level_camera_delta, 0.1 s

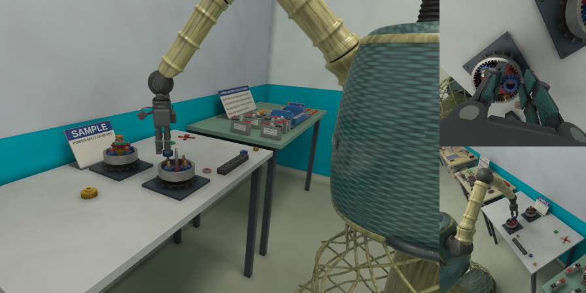R -195 343 965, 1 100 1, -13 -1 99, 36. Base. Camera 483, 1 33 94, 100 -3 0

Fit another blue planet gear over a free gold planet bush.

R501505500500500500491 B500500500
